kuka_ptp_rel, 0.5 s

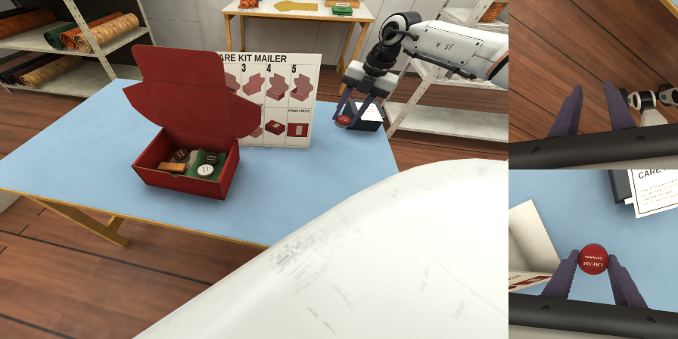R joints 111 84 -112 81 -85 83 -121, 424 -578 103, 11 4 -99, -89 -45 -11, 48. L joints 109 72 -100 97 97 -97 27, 438 420 167, 0 0 -100, 3 -100 0, 35. Torso joints 328. Base. Head -32 52. Camera 134 -40 491, 53 -33 -78, -52 -85 0

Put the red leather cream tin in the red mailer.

R: PTP_REL {A1 0.93, A2 10.39, A3 4.98, A4 28.43, A5 -5.78, A6 4.90, A7 16.32}
R: GRIP(38.7)
